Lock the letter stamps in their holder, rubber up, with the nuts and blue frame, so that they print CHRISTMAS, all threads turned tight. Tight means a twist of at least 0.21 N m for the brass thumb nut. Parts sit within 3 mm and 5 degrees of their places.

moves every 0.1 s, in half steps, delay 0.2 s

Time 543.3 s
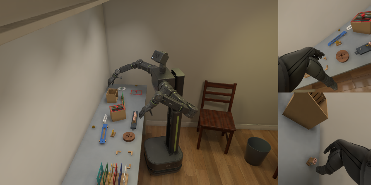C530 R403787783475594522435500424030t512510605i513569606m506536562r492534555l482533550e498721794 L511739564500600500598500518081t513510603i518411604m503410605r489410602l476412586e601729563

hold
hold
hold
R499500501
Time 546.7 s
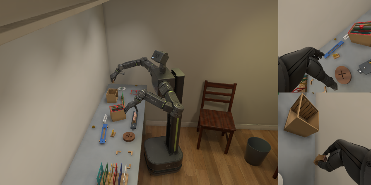C530 R416766778475594524429500430009t513524604i513552605m505537553r491535547l482535543e513715802 L478739579501600500600499505081t513510603i518411604m503410605r489410602l476412586e567715549

R560452477l500499501 L440500531500508503500e441450510
R541468484499504499500m500500502r500500502 L461500521
R522482491t500506499i500494499 L479498510
hold
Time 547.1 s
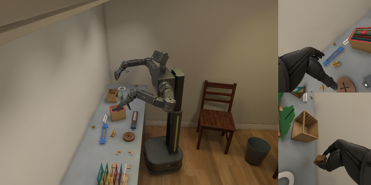C530 R429755773476594526426499433009t513523604i513552605m505537554r492536548l482535543e524717805 L464740586501600499600499499081t513510603i518411604m503410605r489410602l476412586e553704550

hold
Rt501504499i501495499m500500501l501500501
Rt500503499i500496499r500499501
Rt500502499i500497499m500499502r500499502l501500502
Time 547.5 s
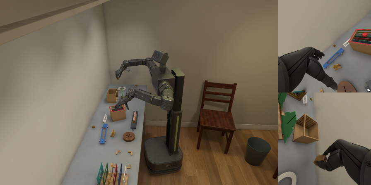C530 R431753772477594525425499434009t513523604i513552606m505537555r492535549l481534544e526717805 L461739588500600500600500498081t513510603i518411604m503410605r489410602l476412586e550701551

Ri500498499m500499503r500499502
Rt500502500r500500502l500499502
Rm500500503r500500502l500499502 L506498500
Rt500505499i501495499
